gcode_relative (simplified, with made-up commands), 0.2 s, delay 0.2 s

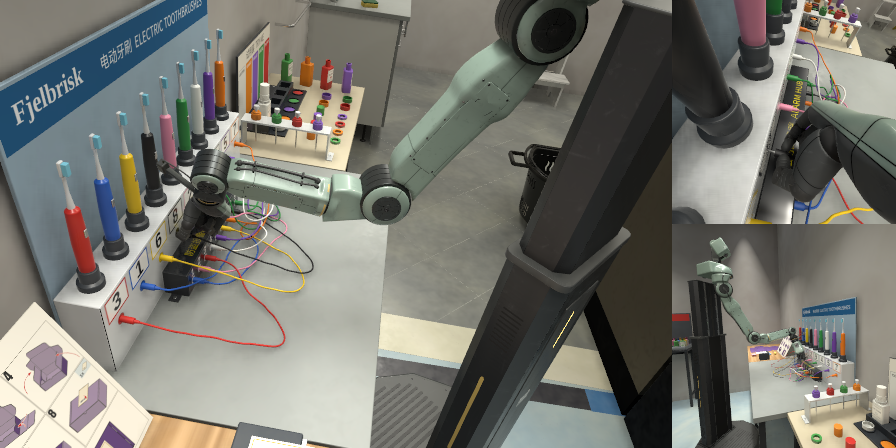R 529 425 92, 15 44 -89, 49 -81 -32, 0, tips 22 41 128, 25 66 131, 8 54 76, -13 51 67. Base. Camera -314 815 844, 55 -58 -60, -66 -75 11

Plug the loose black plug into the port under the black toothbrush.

G91 G1 X4.4 Y3.6 Z0.2 A-0.5 B0.7 C-1.2 S0.2
M100 (thumb) 0.6 4.9 -3.2
M100 (index) 1.0 -4.5 -3.5
